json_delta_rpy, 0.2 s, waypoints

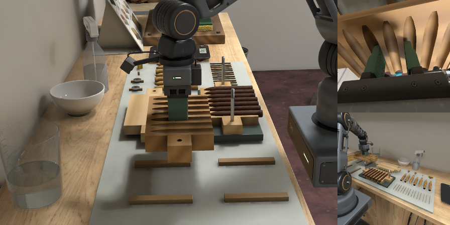R 483 241 146, 0 0 -100, 0 -100 0, 37. Base. Camera 479 1206 557, 2 -92 -40, -100 -1 -3

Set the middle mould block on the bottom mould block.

{"arm": {"position": {"x": -20.9, "y": -41.9, "z": 34.9}, "rotation": {"roll": -0.2, "pitch": 0.1, "yaw": -0.1}, "grip": 0.00}, "base": {"forward": 0.1, "left": 0.0, "turn_left": 0.0}}
